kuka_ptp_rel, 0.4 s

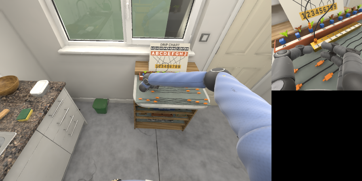R joints 72 21 -106 77 -47 -73 -99, 1002 -162 922, 78 -42 -47, -54 -83 -15, 21, tips 0 -22 159, 15 21 160, -15 22 160. Torso joints 897. Base. Camera 139 -3 1713, 68 2 -73, 2 -100 0

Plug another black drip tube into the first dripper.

PTP_REL {A1 -3.93, A2 -1.88, A3 20.04, A4 -4.56, A5 -30.60, A6 9.94, A7 25.86}
GRIP(20.6)
SET_middle({middle_x 0.0, middle_y -0.9, middle_z -0.6})
